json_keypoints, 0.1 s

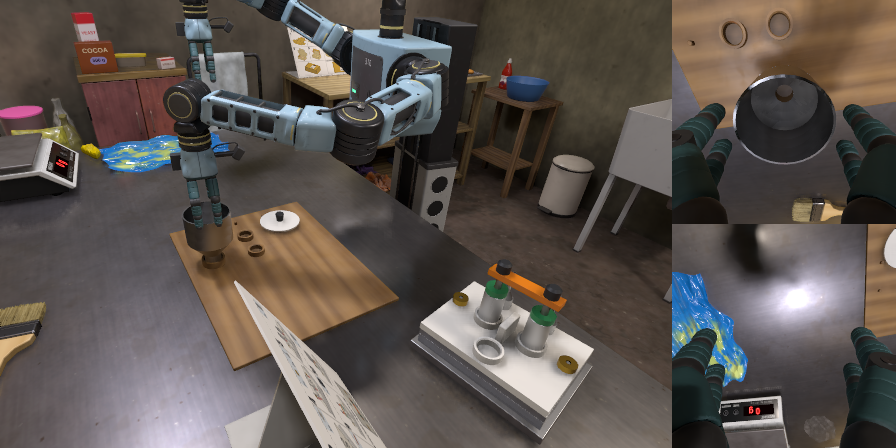R 526 -170 333, 0 0 -100, 0 100 0, 112, tips 19 -66 131, 19 66 131, -19 66 131, -19 -66 131. L 579 260 152, 0 0 -100, -3 100 0, 101, tips 19 59 131, 19 -58 131, -19 -58 131, -19 59 131. Base. Camera 587 1038 578, -31 -79 -53, -94 34 4
{"right": {"points": [525.9, -169.7, 452.8, 525.6, -235.5, 332.8, 525.7, -103.8, 332.8], "thumb": [18.6, -65.9, 131.2], "index": [18.6, 65.7, 131.2], "middle": [-18.6, 65.7, 131.2], "ring": [-18.6, -65.7, 131.2]}, "left": {"points": [579.2, 260.5, 272.4, 577.7, 321.0, 152.3, 580.9, 200.0, 152.4], "thumb": [18.6, 58.8, 131.2], "index": [18.6, -58.4, 131.0], "middle": [-18.6, -58.4, 131.1], "ring": [-18.6, 59.1, 131.1]}, "base": [0.0, 0.0, 0.000]}

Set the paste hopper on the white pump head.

{"right": {"points": [525.8, -169.4, 452.9, 525.5, -235.4, 333.0, 525.6, -103.7, 332.8]}, "left": {"points": [578.9, 261.7, 249.6, 576.9, 322.3, 129.6, 580.9, 201.0, 129.6], "thumb": [18.7, 59.0, 131.2], "index": [18.6, -58.8, 130.9], "middle": [-18.6, -58.7, 131.0], "ring": [-18.6, 58.6, 130.9]}}
